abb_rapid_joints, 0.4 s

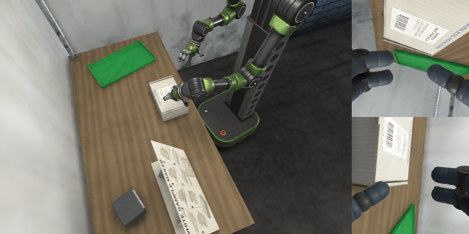R joints -15 -35 138 3 -74 -6, 409 -115 169, 88 33 -35, 32 12 94, 42, tips 0 -30 129, 12 29 131, -12 29 131. L joints -3 11 105 31 -77 -152, 557 46 184, -12 -70 -71, 98 2 -18, 34, tips 0 26 130, 12 -25 131, -12 -25 131. Torso joints 709. Base. Camera 868 704 1114, -22 -47 -86, -87 50 -5
T_ROB_R: MoveAbsJ [-14.8,-34.6,137.9,3.2,-73.6,-5.8], vmax, fine, tool0;
T_ROB_R: g_MoveTo 42.2;
T_ROB_R: Set_thumb [0.0,-30.2,129.5];
T_ROB_R: Set_index [11.5,29.0,130.9];
T_ROB_R: Set_middle [-11.5,29.1,130.5];
T_ROB_L: MoveAbsJ [-2.8,10.9,105.1,30.5,-77.1,-152.2], vmax, fine, tool0;
T_ROB_L: g_MoveTo 34.3;
T_ROB_L: Set_thumb [0.0,26.3,129.7];
T_ROB_L: Set_index [11.5,-25.0,130.7];
T_ROB_L: Set_middle [-11.5,-25.1,130.7];
Set_torso [709.1];
Set_base [0.0,0.0,0.0];

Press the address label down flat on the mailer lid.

T_ROB_R: MoveAbsJ [-14.6,-34.7,137.9,3.3,-73.5,-6.0], vmax, fine, tool0;
T_ROB_R: Set_thumb [0.0,-30.8,129.5];
T_ROB_R: Set_index [11.5,29.3,131.0];
T_ROB_R: Set_middle [-11.5,28.7,130.1];
T_ROB_L: MoveAbsJ [-1.7,11.9,105.3,31.1,-78.7,-152.5], vmax, fine, tool0;
T_ROB_L: g_MoveTo 36.8;
T_ROB_L: Set_thumb [0.0,27.5,129.5];
T_ROB_L: Set_index [11.5,-26.4,130.6];
T_ROB_L: Set_middle [-11.5,-26.6,130.6];
Set_base [-0.1,-0.1,0.0];
